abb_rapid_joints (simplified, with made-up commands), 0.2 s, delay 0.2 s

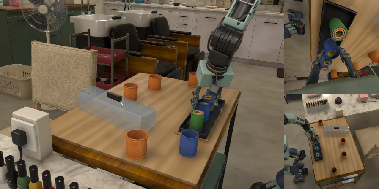R joints 14 28 43 134 -69 50 144, 403 26 72, 22 -40 -89, 87 49 -1, 48. Torso joints 306. Base. Camera 231 885 443, 40 -84 -37, -90 -44 4
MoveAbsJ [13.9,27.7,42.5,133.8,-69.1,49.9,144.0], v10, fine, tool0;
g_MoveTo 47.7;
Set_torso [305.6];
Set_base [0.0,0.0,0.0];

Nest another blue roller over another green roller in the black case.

MoveAbsJ [14.1,29.4,42.7,134.1,-71.5,50.1,146.3], v40, fine, tool0;
g_MoveTo 38.1;
